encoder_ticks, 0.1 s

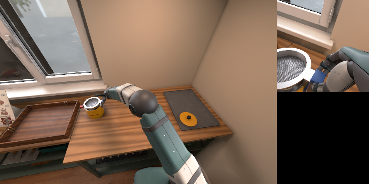R joints -41 46 79 11 40, 586 508 146, -9 43 -90, 98 19 -1, 26, tips 16 25 124, 24 67 125, 6 66 125. Torso joints 630. Base. Head 4 42. Camera 24 179 769, 74 5 -67, 7 -100 0
1577,2572,2949,2174,2498,26,16,25,124,24,67,125,6,66,125,630,0,0,2048,2095,2525

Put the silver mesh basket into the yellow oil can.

1577,2587,2951,2157,2497,11,19,51,116,22,53,121,5,54,120,630,0,0,2048,2094,2525
